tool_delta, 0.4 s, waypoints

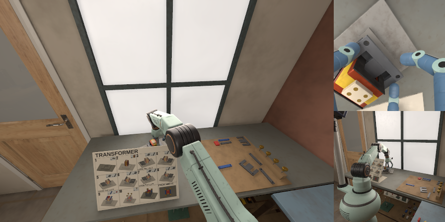R -52 658 603, 14 99 7, 80 -7 -59, 71, tips 0 -56 147, 23 13 143, -37 32 146. Base. Camera 734, 0 54 84, 100 0 0

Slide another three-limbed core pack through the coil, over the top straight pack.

R491497498500500499486t500515499i500500500m513482497 B500500500
